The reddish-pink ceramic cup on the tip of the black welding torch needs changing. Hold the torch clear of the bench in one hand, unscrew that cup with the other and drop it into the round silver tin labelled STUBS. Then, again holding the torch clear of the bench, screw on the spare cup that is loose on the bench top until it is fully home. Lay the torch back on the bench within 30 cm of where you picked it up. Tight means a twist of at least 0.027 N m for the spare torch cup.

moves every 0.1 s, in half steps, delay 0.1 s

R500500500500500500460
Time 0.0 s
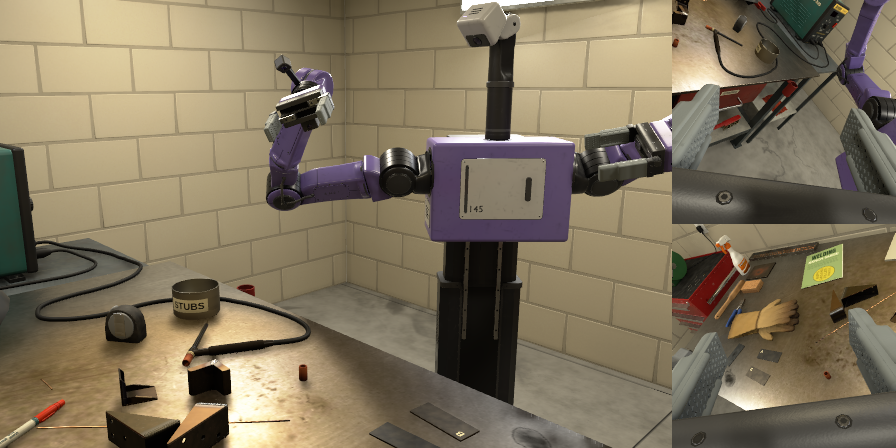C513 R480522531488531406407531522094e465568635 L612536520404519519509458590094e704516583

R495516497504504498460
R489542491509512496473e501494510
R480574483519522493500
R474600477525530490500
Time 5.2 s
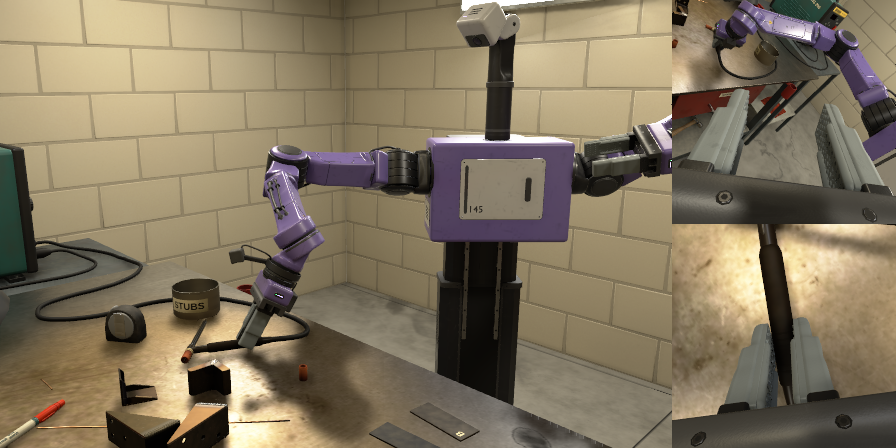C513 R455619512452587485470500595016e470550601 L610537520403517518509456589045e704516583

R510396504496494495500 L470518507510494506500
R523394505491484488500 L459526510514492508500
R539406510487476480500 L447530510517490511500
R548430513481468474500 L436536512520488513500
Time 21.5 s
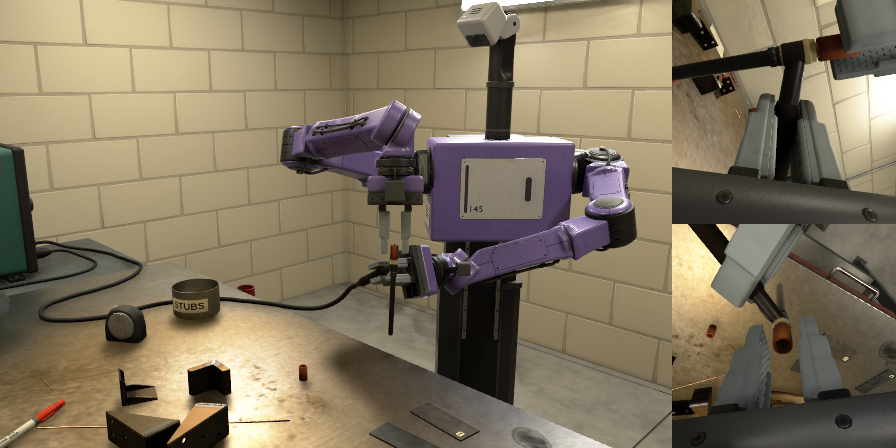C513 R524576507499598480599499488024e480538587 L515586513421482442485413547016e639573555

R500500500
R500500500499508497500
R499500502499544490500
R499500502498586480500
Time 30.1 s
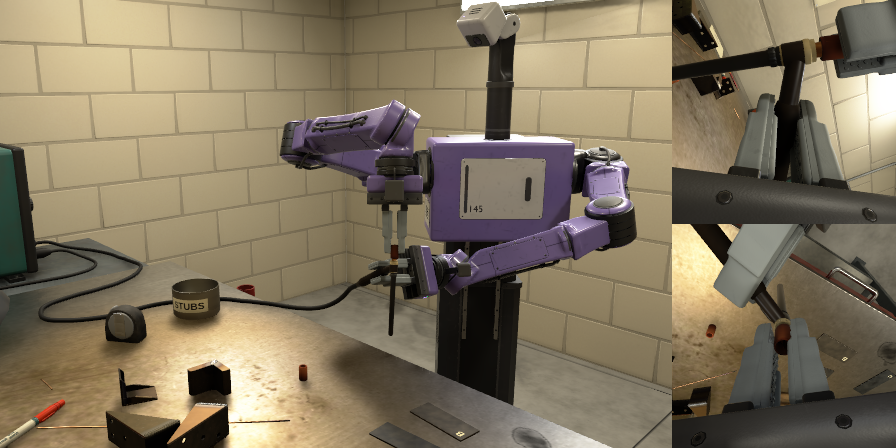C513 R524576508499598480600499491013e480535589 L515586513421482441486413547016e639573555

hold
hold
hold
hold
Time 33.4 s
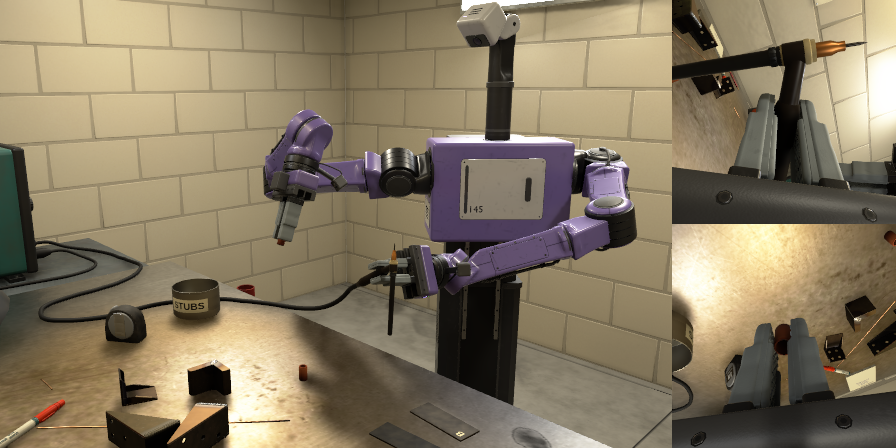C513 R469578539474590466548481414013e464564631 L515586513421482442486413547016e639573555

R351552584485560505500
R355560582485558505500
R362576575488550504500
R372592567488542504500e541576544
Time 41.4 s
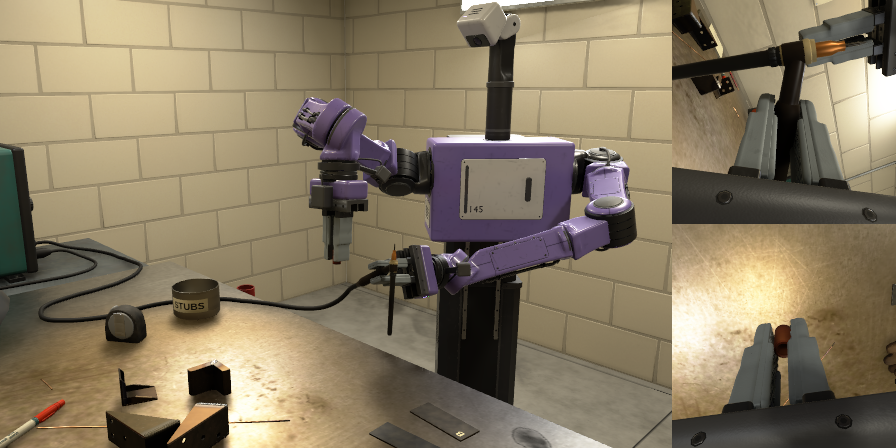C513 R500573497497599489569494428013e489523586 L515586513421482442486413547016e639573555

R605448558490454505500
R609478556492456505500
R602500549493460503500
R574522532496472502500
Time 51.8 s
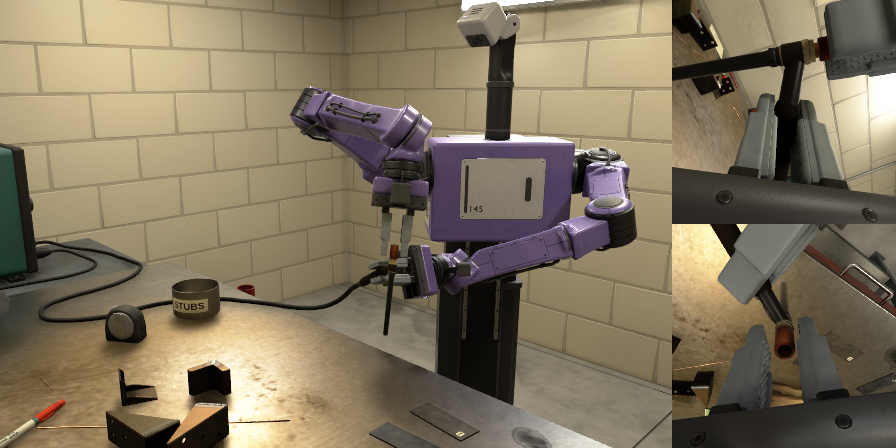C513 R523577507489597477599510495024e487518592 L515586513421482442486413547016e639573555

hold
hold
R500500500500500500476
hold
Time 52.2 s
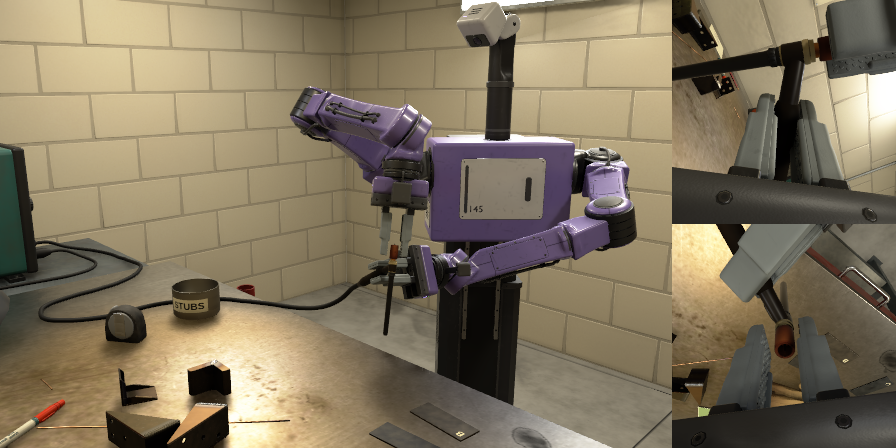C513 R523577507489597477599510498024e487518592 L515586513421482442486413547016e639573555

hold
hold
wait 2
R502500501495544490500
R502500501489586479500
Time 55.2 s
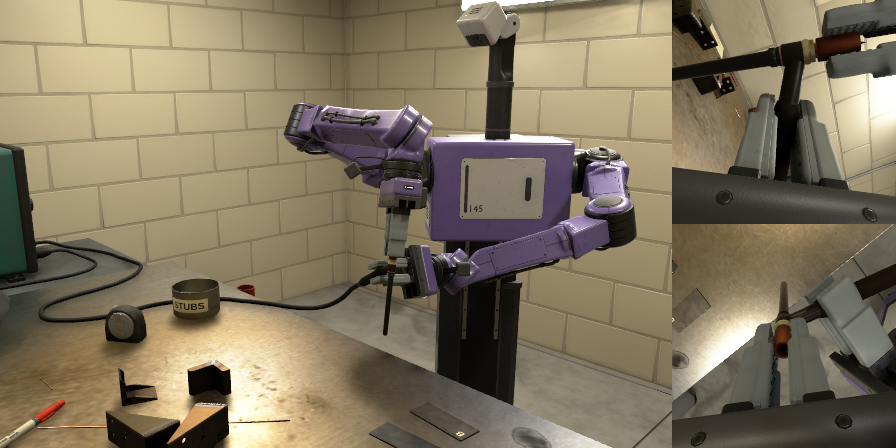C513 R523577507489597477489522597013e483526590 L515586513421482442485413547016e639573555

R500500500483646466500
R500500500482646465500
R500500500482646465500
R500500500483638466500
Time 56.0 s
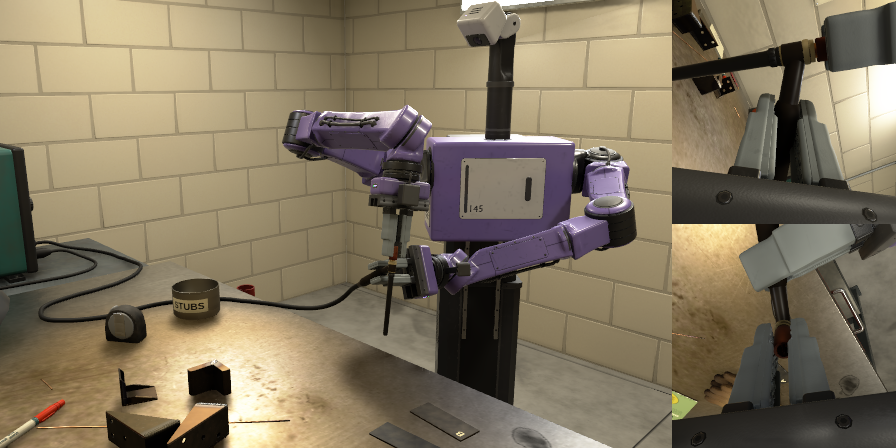C513 R523577507489597477594517530013e482530589 L515586513421482442485413547016e639573555

hold
hold
R500500500500500500511
hold
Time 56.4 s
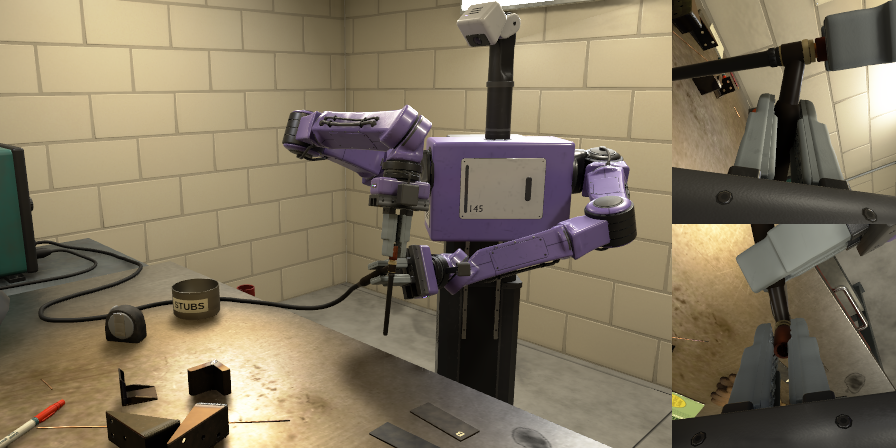C513 R523577507489597477595517527013e482530589 L515586513421482442485413547016e639573555

hold
hold
R502500501501492503500
R502500501505456510500
R502500501509416520500
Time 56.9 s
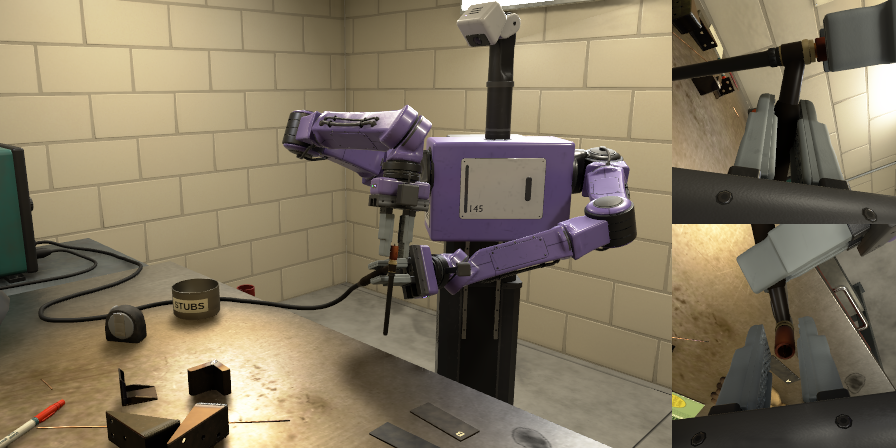C513 R523577507489597477595517528024e482530589 L515586513421482442486413547016e639573555

R500500500514382527500
R499498502515366533500
R499498502517358534500
R499500502517356534500
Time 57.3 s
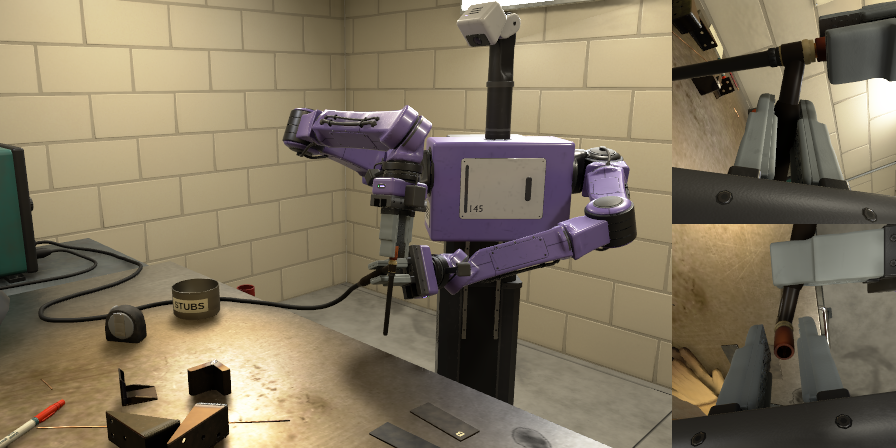C513 R523577507489597477567524571024e482528589 L515586513421482442486413547016e639573555

R500500500517356534500
R500500500517356534500
R500500500517356534500
R500498500517356534500
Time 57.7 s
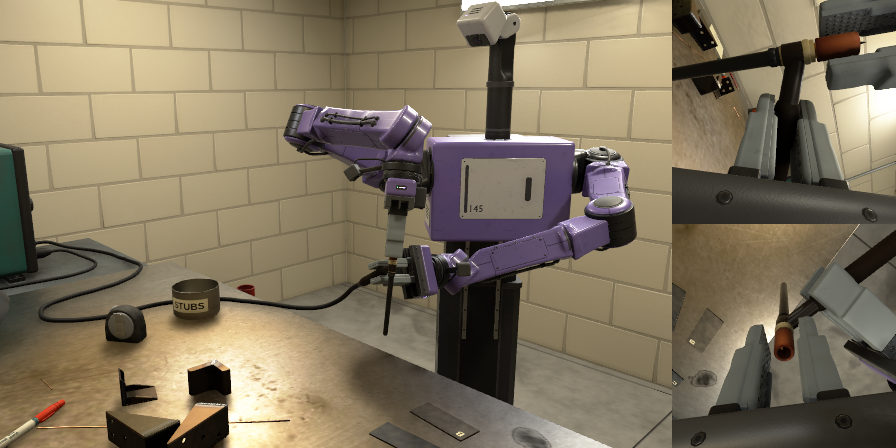C513 R523577507489597477495522597024e483526590 L515586513421482442486413547016e639573555

R500500500517356534500
R502498501517354534500
R500500500517354534500
R500498500517354534500
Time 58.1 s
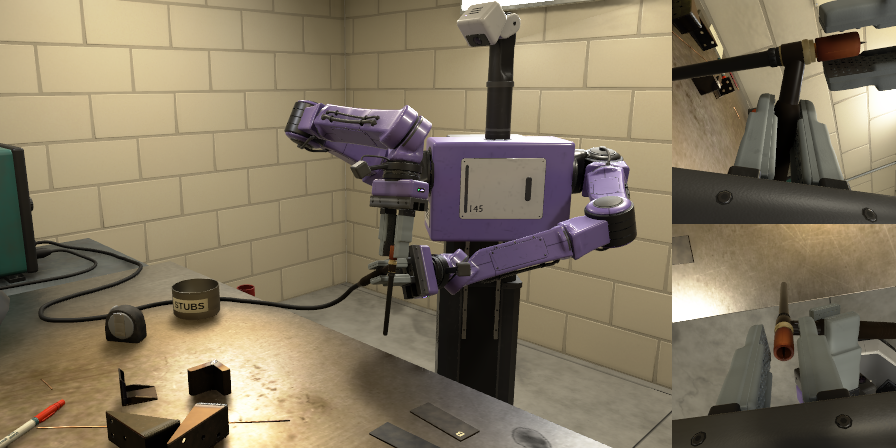C513 R523577507489597477426507567024e484524590 L515586513421482442486413547016e639573555

R500500500517356534500
R500498500517356534500
R502500501517356534500
R502500501517356534500
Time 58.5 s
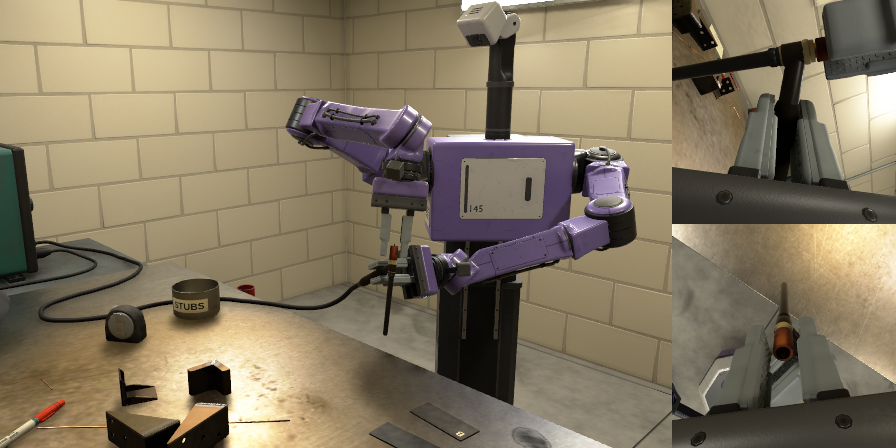C513 R523577507489597477401488496024e485523591 L515586513421482442486413547016e639573555

R502500501517354534500
R500500500517354534500
R500500500517356534500
R500500500517356534500
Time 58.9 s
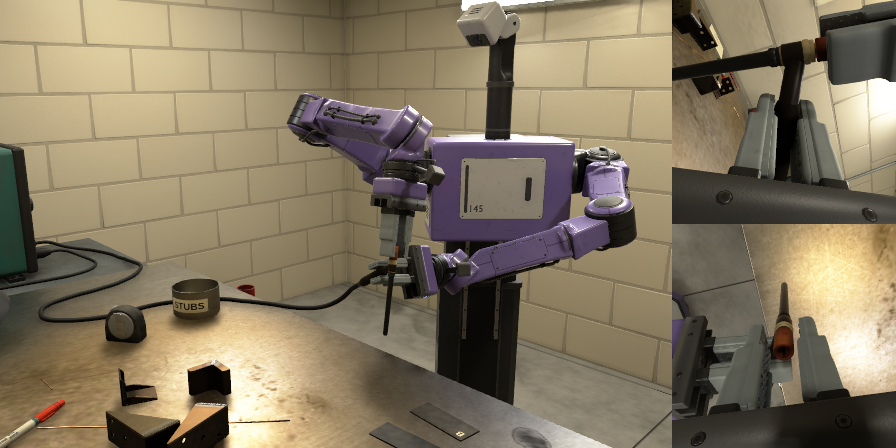C513 R523577507489597477435476428024e485521591 L515586513421482442486413547016e639573555

R500498500517356534500
R500498500517356534500
R500498500517356534500
R500500500517356534500
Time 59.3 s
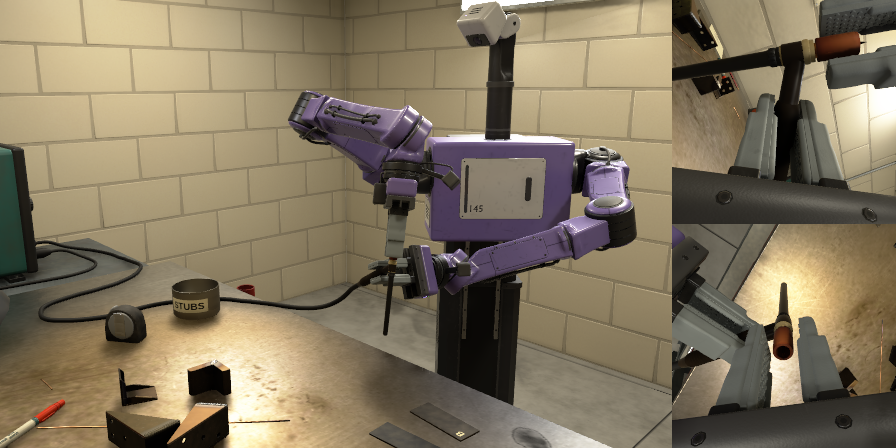C513 R523577507489597477508478403024e486520592 L515586513421482442486413547016e639573555

R500500500517354534500
R500500500517354534500
R502500501517354534500
R501500503515362533500
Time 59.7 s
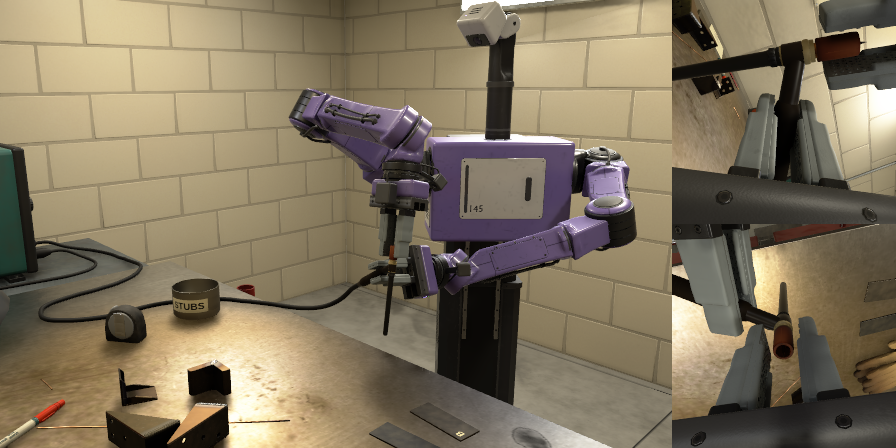C513 R523577507489597477576493435024e487519592 L515586513421482442486413547016e639573555

R501500503513398525500
hold
R500500500503474507500
hold
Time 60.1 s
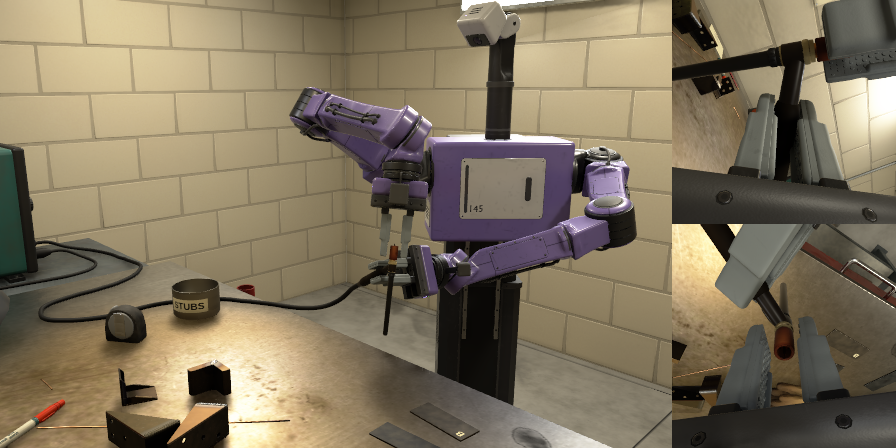C513 R523577507489597477599509490024e487518592 L515586513421482442486413547016e639573555

hold
hold
R500498500500500500493
hold
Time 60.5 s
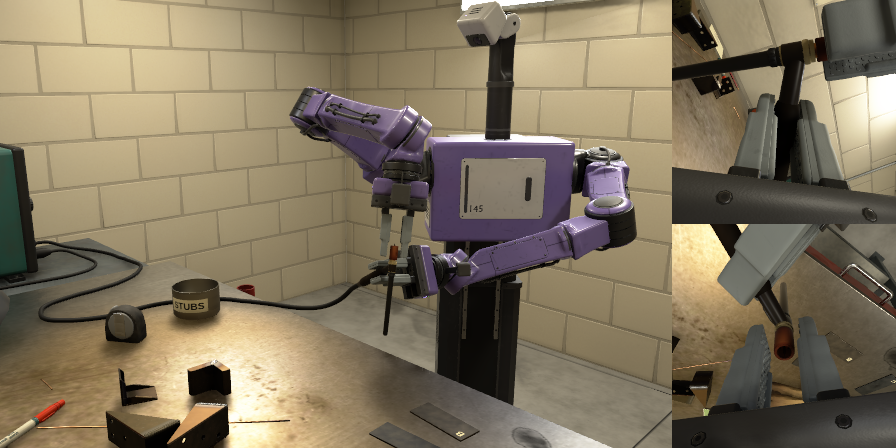C513 R523577507489597477599510494024e487518592 L515586513421482442486413547016e639573555

R500498500500500500493
R500500500500500500493
R500500500500500500495
hold
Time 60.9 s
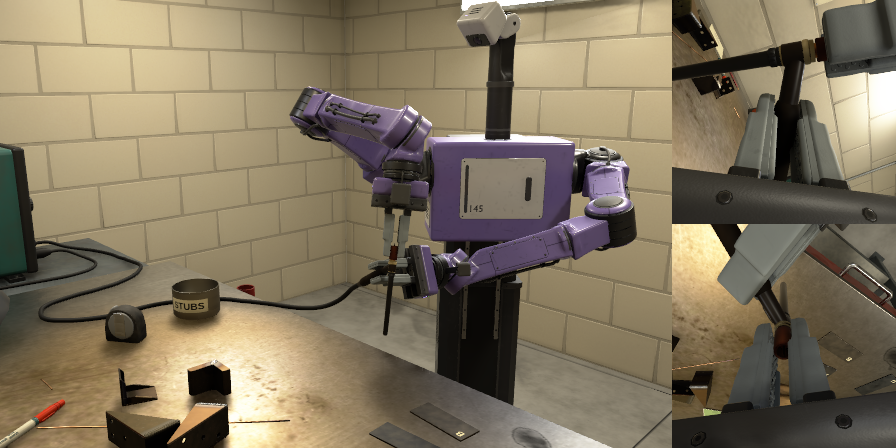C513 R523577507489597477599510494013e487518592 L515586513421482442485413547016e639573555

R500500500500500500495
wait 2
R500500500495544490500
R500500500491586480500
R500500500487622471500
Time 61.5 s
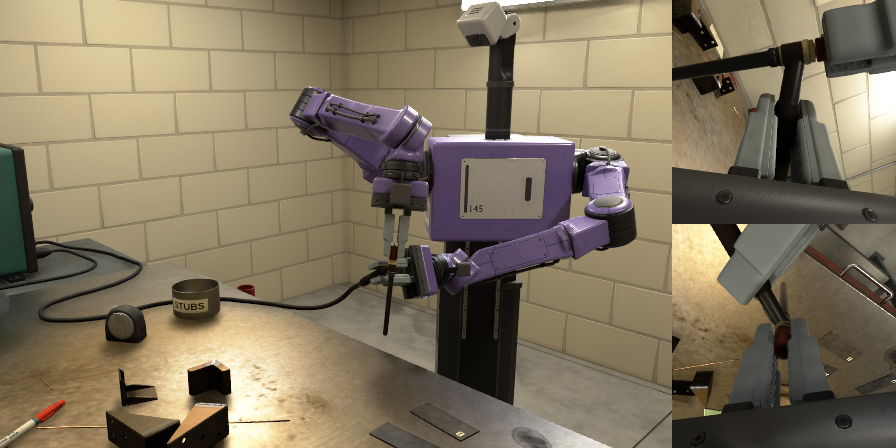C513 R523577507489597477599509491013e487518592 L515586513421482442485413547016e639573555

R500500500485636467500
R500500500483642466500
R500500500483644466500
R502500501483644466500
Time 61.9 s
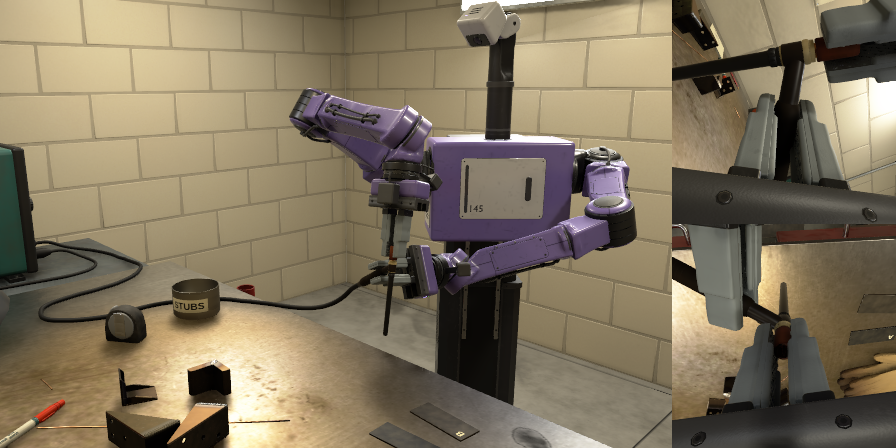C513 R523577507489597477572492431013e487519592 L515586513421482442485413547016e639573555

R502500501483644466500
R502500501483646466500
R500500500482646465500
R500500500482646465500
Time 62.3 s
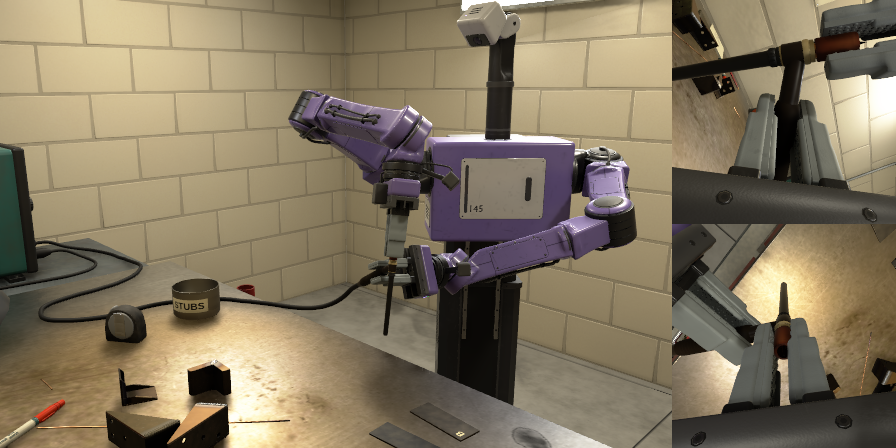C513 R523577507489597477502477403013e486520592 L515586513421482442485413547016e639573555

R500500500482644465500
R500500500483644466500
R500500500483644466500
R500500500482646465500e492516497
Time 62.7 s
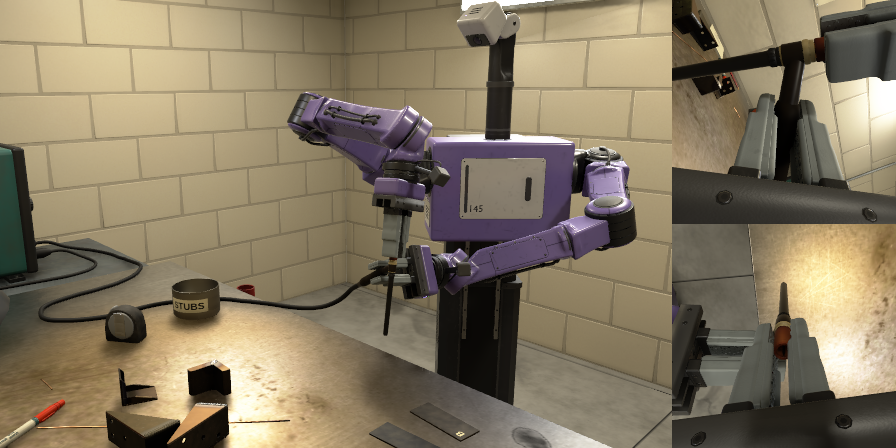C513 R523577507489597477431476432013e486521591 L515586513421482442485413547016e639573555

R500500500482646465500
R500500500482646465500
R500500500482644465500
R500500500483644466500
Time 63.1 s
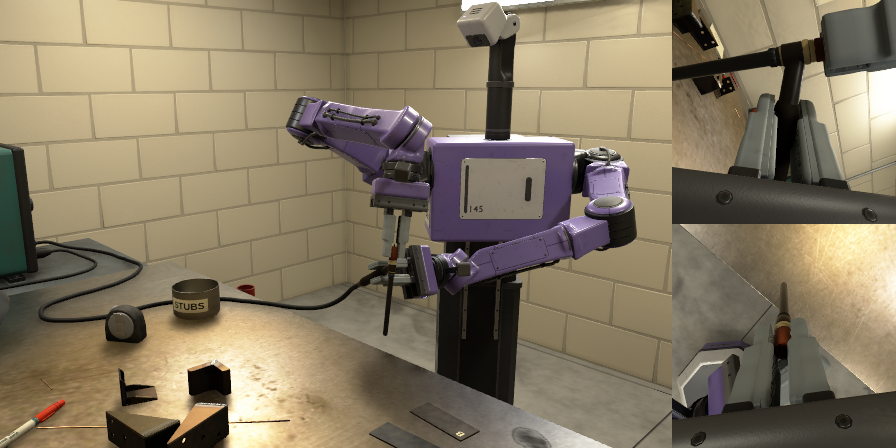C513 R523578507489597477401489503013e485523591 L515586513421482442485413547016e639573555

R500500500483644466500
R500500500482646465500
R500500500482646465500
R500500500482646465500
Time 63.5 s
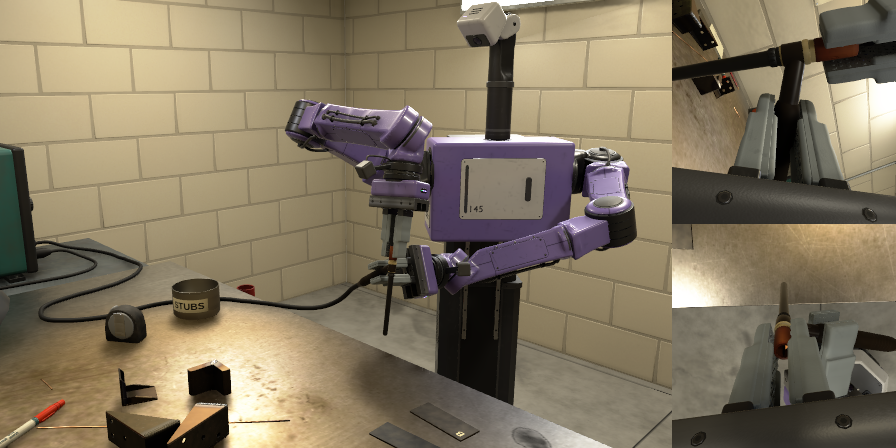C513 R523578507489597477430509571013e484525590 L515586513421482442485413547016e639573555

R500500500483644466500
R500500500484644464500
R503500499484646464500
R500500500483646466500
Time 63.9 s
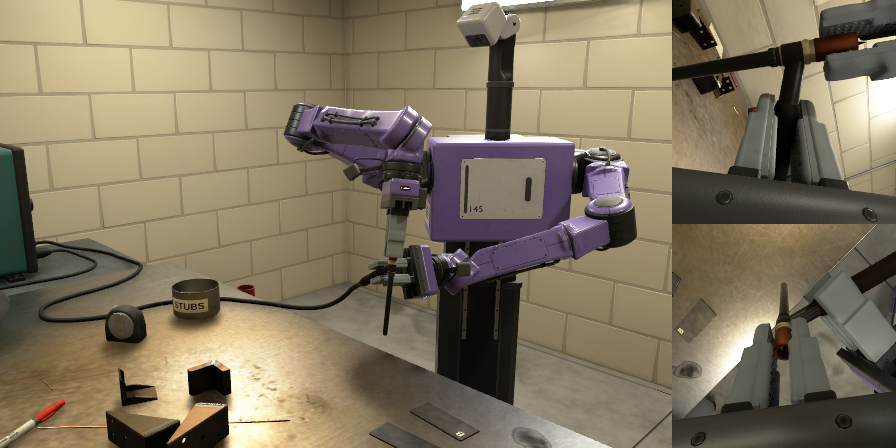C513 R523578507489597477501523597014e483526590 L515586513421482442486413547016e639573555

R500500500483646466500
R500500500483646466500
R500500500483638466500
R500500500487602475500
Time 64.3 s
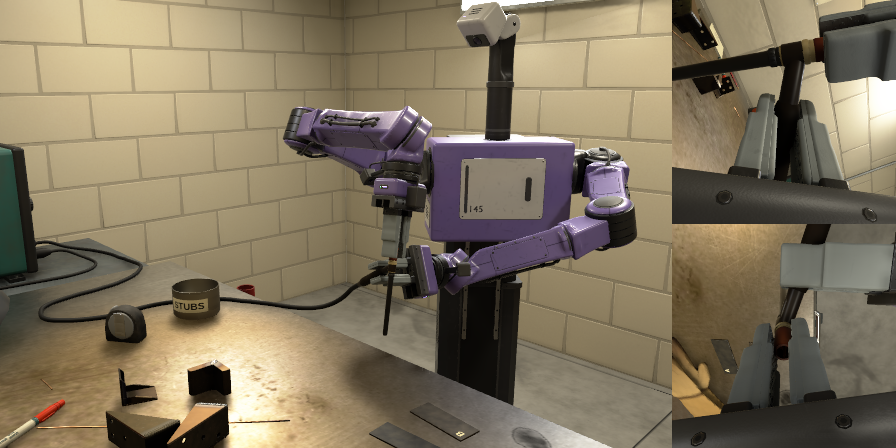C513 R523578507489597477572524566013e483528589 L515586513421482442486413547016e639573555

R500500500492562486500
R500500500497528493500
hold
hold
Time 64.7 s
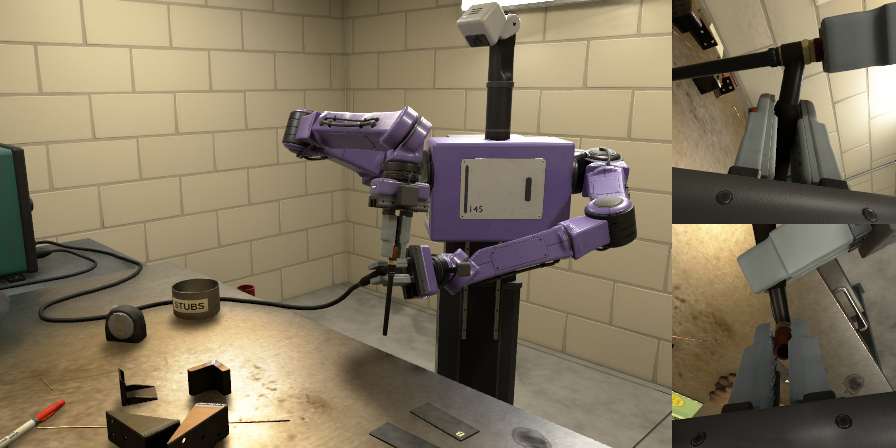C513 R523578507489597477595517527013e482529589 L515586513421482442485413547016e639573555

hold
R500500500500500500532
hold
hold
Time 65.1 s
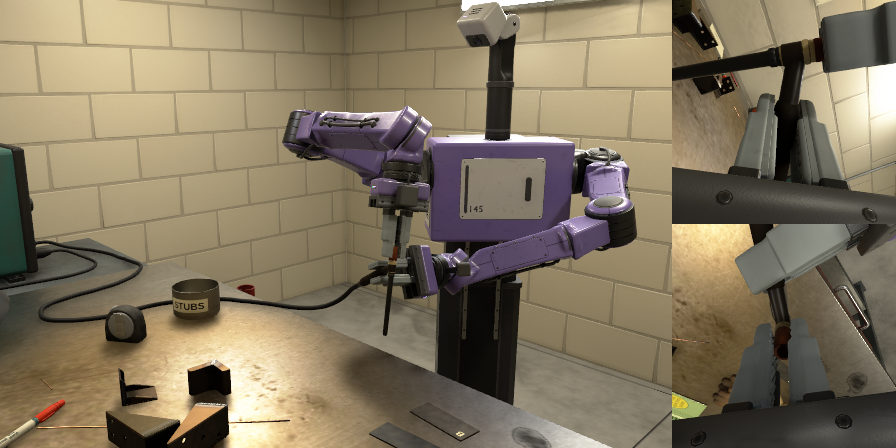C513 R523578507489597477595517526014e482529589 L515586513421482442485413547016e639573555

hold
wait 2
R501496503
R503478507
R504458512500494500500
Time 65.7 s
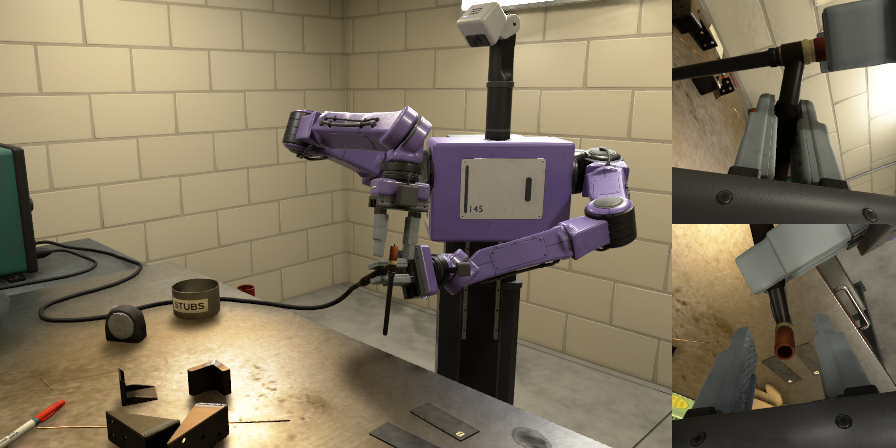C513 R523578507489597477595517526045e482529589 L515586513421482442486413547016e639573555

R495440523499462497500
R482434536497424493500
R463448545490392486500
R447468552479374480500
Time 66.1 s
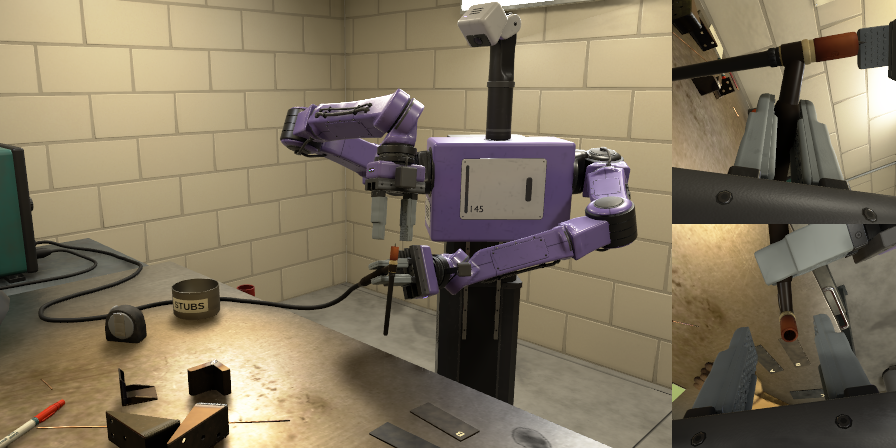C513 R522569511496597475588516546045e480528593 L515586513421482442486413547016e639573555

R436484554468368476500 L499498509505504503500
R434492553456368475500 L501496517509510508500
R436498554445370475500 L503494525514514511500
R442502556434376478500 L504492528518516513500
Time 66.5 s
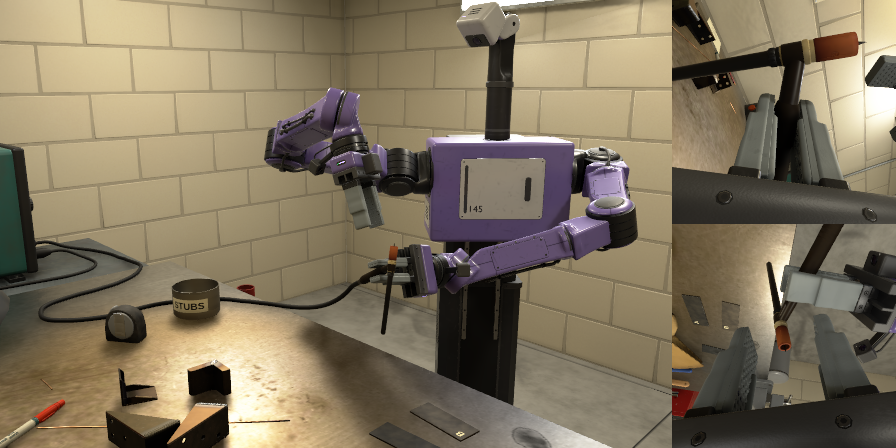C513 R513566519529590468541518589045e469539609 L515586515420482443489411545016e640573555

R448512557424382479500 L504490531519518514500
R455520557416388481500 L503490533519520514500
R463534557406394482500 L503492533519520514500
R470542557397402481500 L504492531519520514500
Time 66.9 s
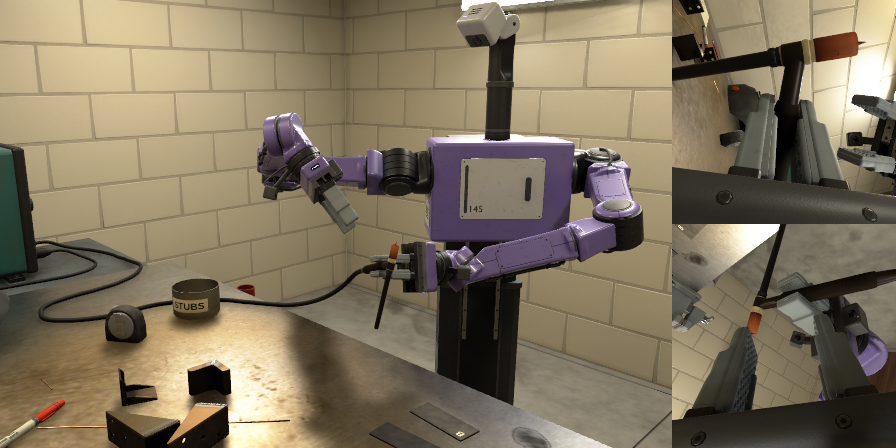C513 R505568527561571465488552584045e464554624 L516585520416481449500407536016e643575554

R476552558388412480500 L504492531519520514500e518504497
R479556560381422480500 L504490528518518513500
R481560561374432479500 L502492523513514510500
R486560557377444478500
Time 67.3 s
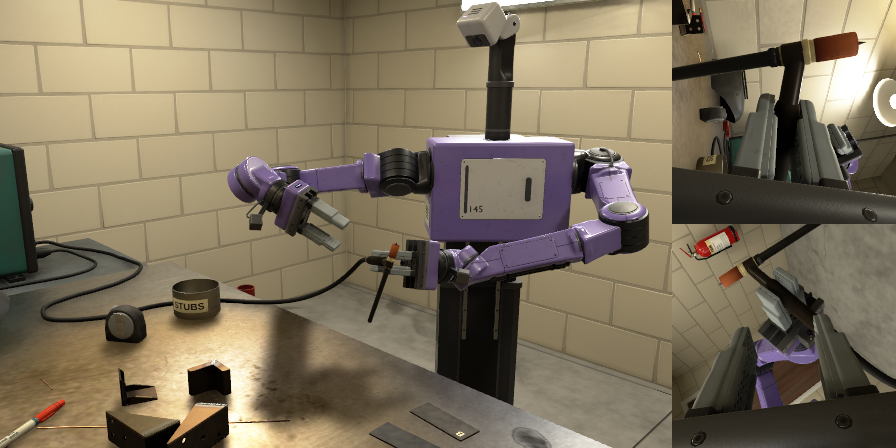C513 R500576536584542467467590530045e465565635 L516583524413479456510404526016e645576554

R503550542406462477500
R521536523442478480500
R525522509472490488500
hold
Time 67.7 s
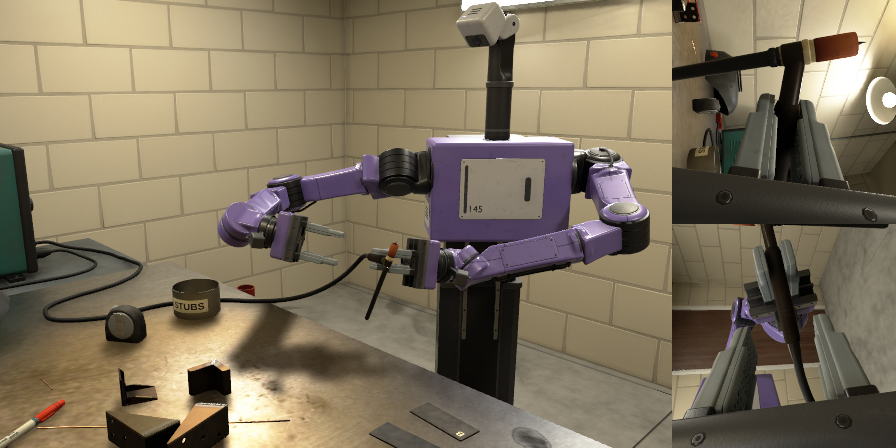C513 R501584542595515471478595479045e467572640 L516583525412478458513404524016e646576554

R511504502
R504500500498500499500
R502500501
hold
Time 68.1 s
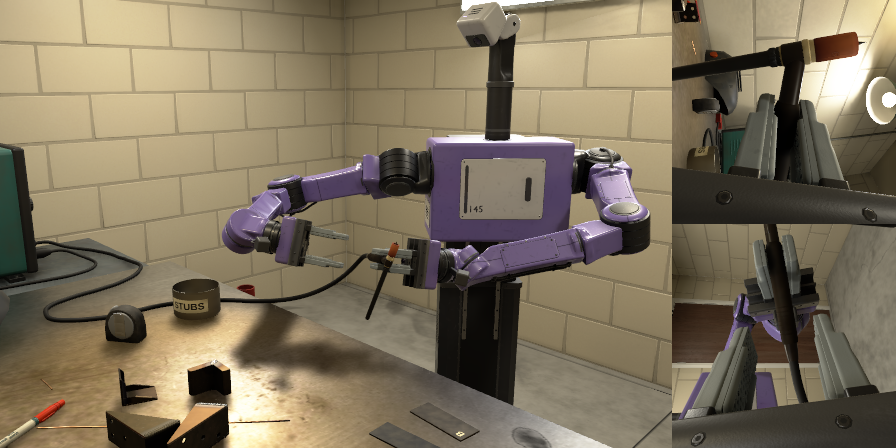C513 R502584542595513472480595476045e467572640 L516583525412478458513404524016e646576554

R503500499
R517502496500502500500
R534504491499504502500e501500503
R553506486497506501500e502502508
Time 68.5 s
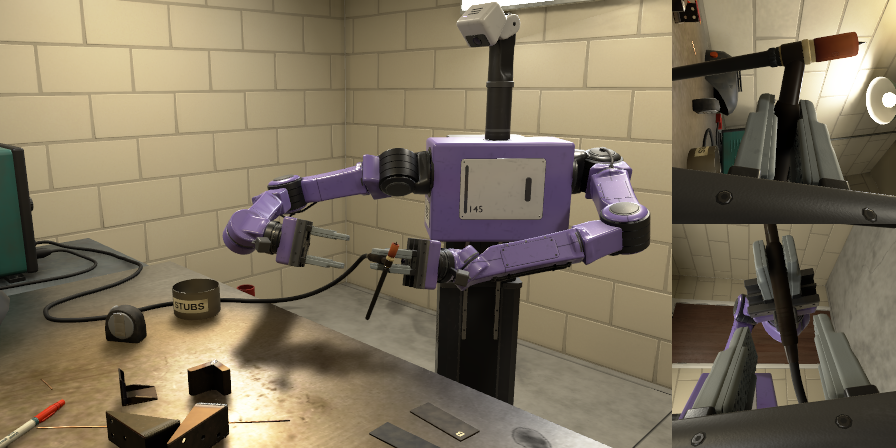C513 R503585542595513471480595476045e467572640 L516583525412478458513404524016e646576554

R566508484497508501500e502502508
R563508485497508501500
R554506489497508501500
R541506490
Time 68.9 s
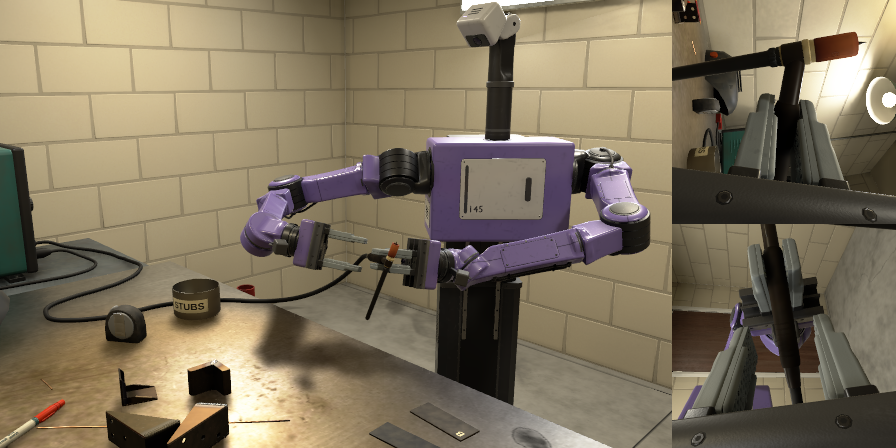C513 R513586540594513468479595475045e467573641 L516583525412478458513404524016e646576554

R533504492498506499500
R522502495
hold
hold
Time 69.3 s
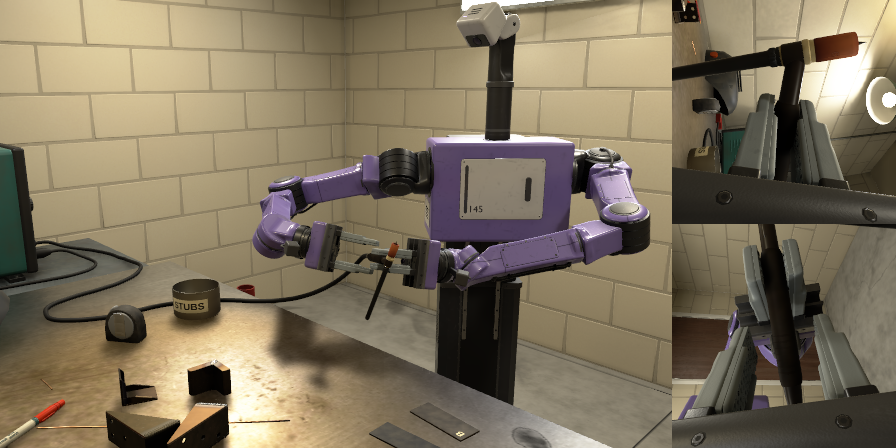C513 R517587539593512465478594475045e467573642 L516583525412478458513404524016e646576554

hold
hold
R500500500500500500460
R500500500500500500460
R500500500500500500465
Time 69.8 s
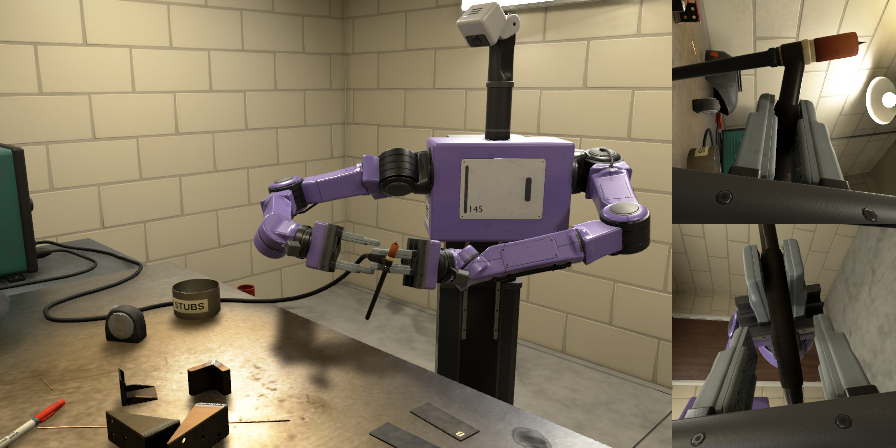C513 R518587539593512465478594475035e467574642 L516583525412478458513404524016e646576554

hold
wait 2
L502500501500500500533
hold
hold
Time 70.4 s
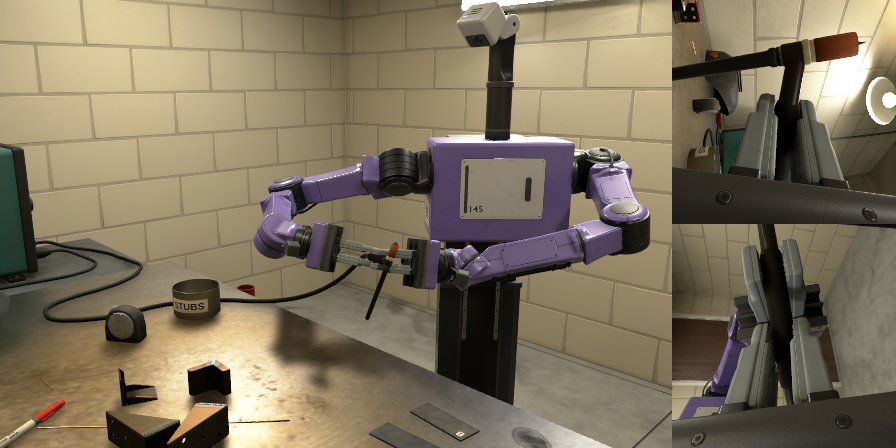C513 R518587539593512465478594475016e467574642 L516583525412478458513404524020e646576554

hold
hold
hold
L510502504
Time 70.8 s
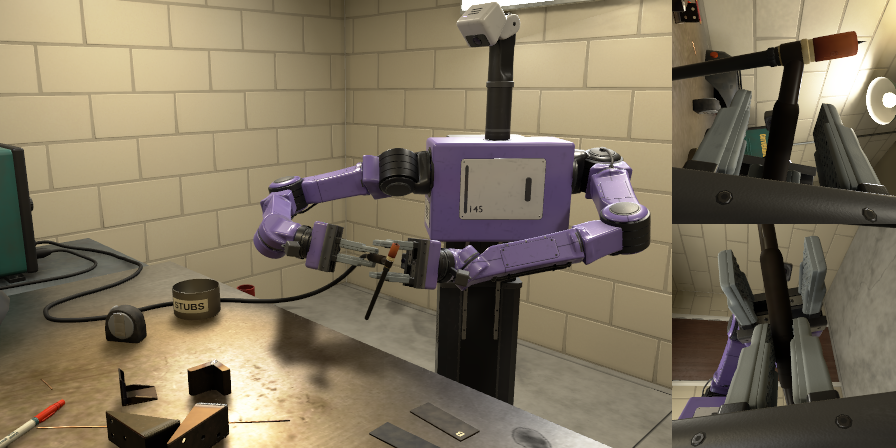C513 R518587539593512465478594476016e467574642 L516583525412478458513404524049e646576554

L526506511
R494500494502504504500 L550510522
R481504486509514512500 L574516532
R464508475515524521500 L595512537
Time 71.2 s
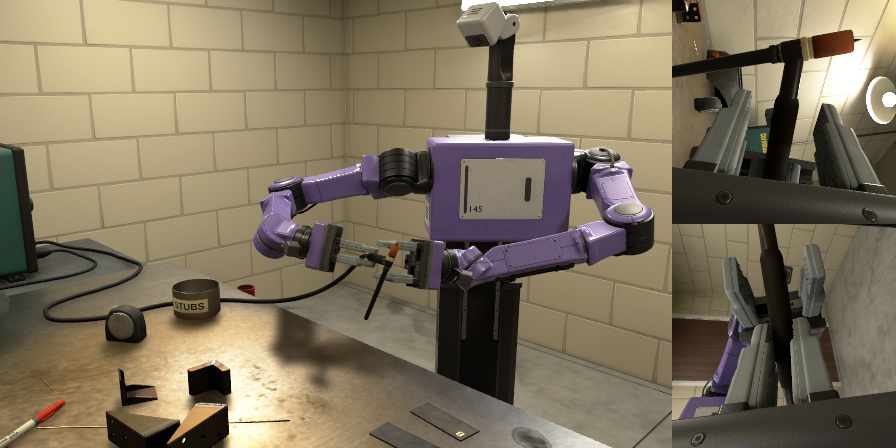C513 R517587538593513465478594476016e467573642 L519584527412478458512404524049e649577554

R452510471519532526500 L608504538
R445510468523536528500 L613490534e612484498
R441510466523536528500 L615474524
R438510467524536529500 L613460516
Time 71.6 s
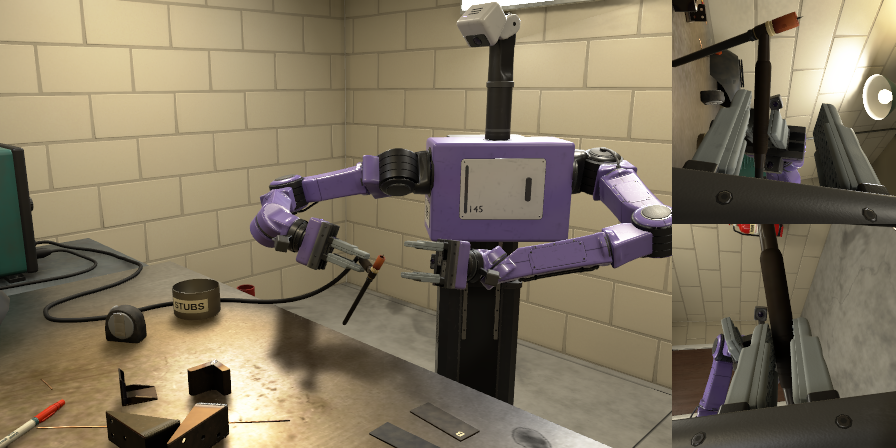C513 R511588534584528454464592489016e467573644 L534585532412479458512404524049e664578553

R437510466523536531500 L611450510
R438512467523538531500 L602450506
R437510468523538531500 L586456506
R437510468522538530500 L562466503
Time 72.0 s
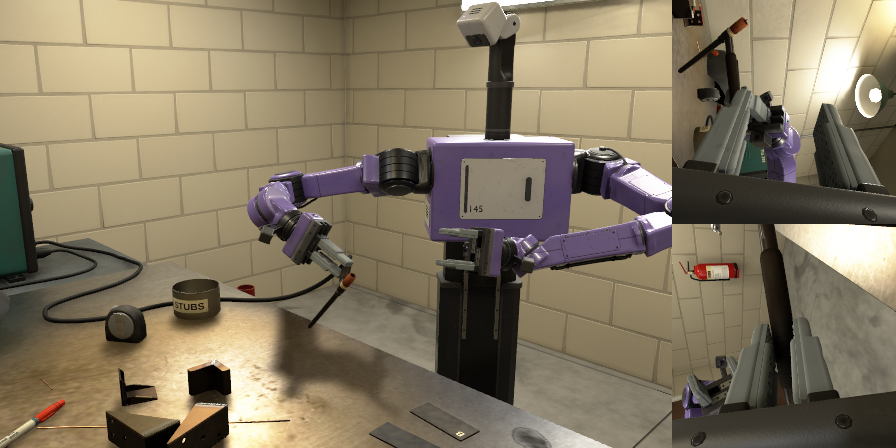C513 R502591529568547444449586509016e467569644 L551579535412479458512404523049e681572555

R436510470523536531500 L536480503
R435510469523536531500
R433510471523536531500
R435508472523538531500
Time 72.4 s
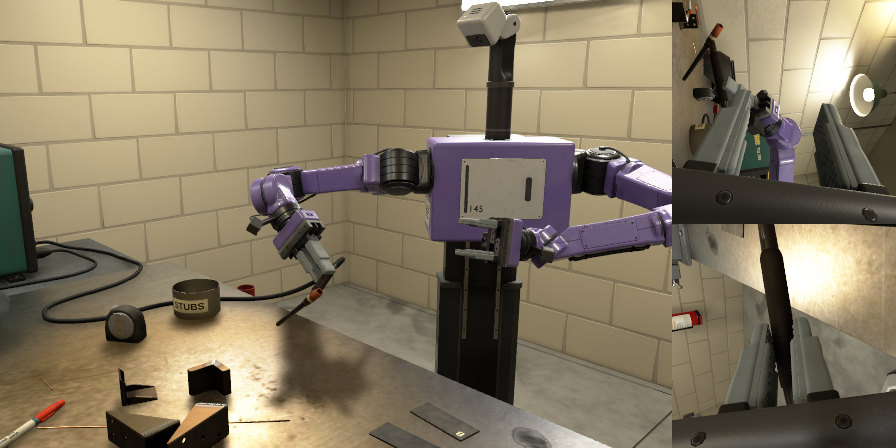C513 R492592524548564439440574530016e466566641 L559575535412478458512404524049e689569557

R435508472523538531500
R434506473523538531500
R434506473523536531500
R436506474523536531500
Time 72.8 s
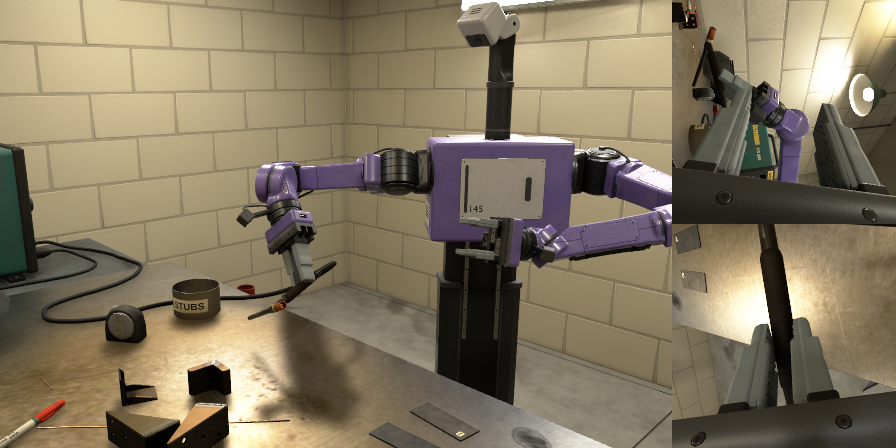C513 R482594520524577441437558551016e465562635 L559575535412478458512404524049e689569557

R435506476523536531500
R436504477523538531500
R436504477522538533500
R436504477522536533500
